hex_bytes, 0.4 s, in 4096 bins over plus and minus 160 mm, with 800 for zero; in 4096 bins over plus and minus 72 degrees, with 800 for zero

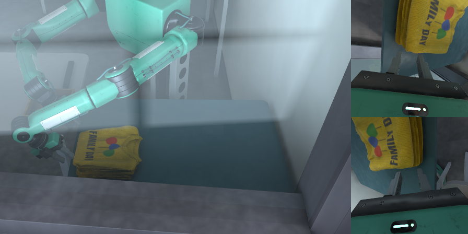R -379 1104 1104, 55 83 -7, -83 55 -4, 36. L -372 1105 927, 54 83 13, 83 -55 4, 35. Base. Camera 1230, 2 69 72, 100 -3 0

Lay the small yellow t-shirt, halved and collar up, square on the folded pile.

77676F7347558057EDAC17AF89672E8AD7FA813A31800800800
